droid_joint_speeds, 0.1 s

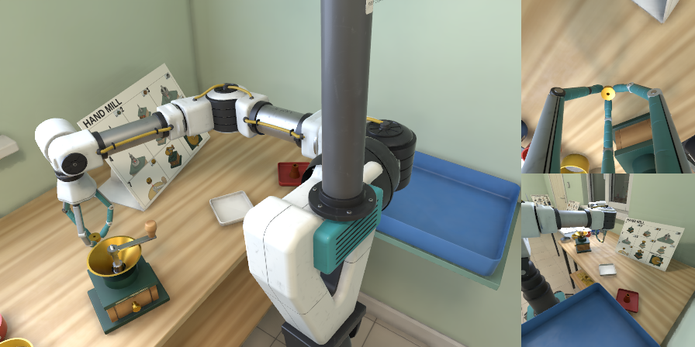R joints 91 3 -89 83 83 -90 -121, 601 148 48, 1 0 -100, -93 -38 -1, 22, tips 0 -18 198, 15 9 199, -15 9 199. Torso joints 255. Base. Camera -174 364 788, 54 -58 -61, -73 -68 0

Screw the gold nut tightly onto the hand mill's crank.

[0.22, 0.08, 0.19, 0.48, 0.25, -0.23, -0.39, 0.95, 0.000, 0.000, 0.000, 0.000, 0.000, 0.000, 0.000, 0.000, 0.000, 0.000, 0.000, 0.000, 0.00]
